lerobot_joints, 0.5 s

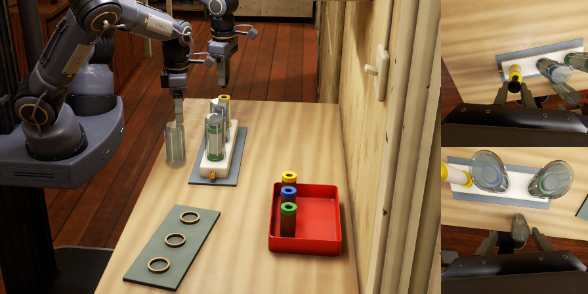R joints -2 36 41 109 -42 64 -127, 375 -32 155, 0 1 -100, 21 -98 -1, 74. L joints -19 30 -3 92 -20 65 10, 479 131 191, 0 0 -100, -26 -96 0, 26. Torso joints 482. Base. Camera 700 -1549 839, -12 88 -46, 99 13 -1
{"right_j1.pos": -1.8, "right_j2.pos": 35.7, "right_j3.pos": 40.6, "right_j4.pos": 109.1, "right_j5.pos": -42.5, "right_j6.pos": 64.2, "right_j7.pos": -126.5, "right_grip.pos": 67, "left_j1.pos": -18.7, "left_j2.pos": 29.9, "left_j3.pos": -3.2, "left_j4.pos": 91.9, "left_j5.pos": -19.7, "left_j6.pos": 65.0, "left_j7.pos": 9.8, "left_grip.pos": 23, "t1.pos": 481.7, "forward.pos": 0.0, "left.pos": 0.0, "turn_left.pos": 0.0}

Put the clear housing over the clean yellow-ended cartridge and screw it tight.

{"right_j1.pos": 1.6, "right_j2.pos": 32.9, "right_j3.pos": 42.2, "right_j4.pos": 113.2, "right_j5.pos": -42.5, "right_j6.pos": 63.2, "right_j7.pos": -132.3, "right_grip.pos": 67, "left_j1.pos": -18.9, "left_j2.pos": 30.3, "left_j3.pos": -3.1, "left_j4.pos": 91.5, "left_j5.pos": -19.5, "left_j6.pos": 65.1, "left_j7.pos": 10.1, "left_grip.pos": 0, "t1.pos": 481.7, "forward.pos": 0.1, "left.pos": -0.1, "turn_left.pos": 0.0}
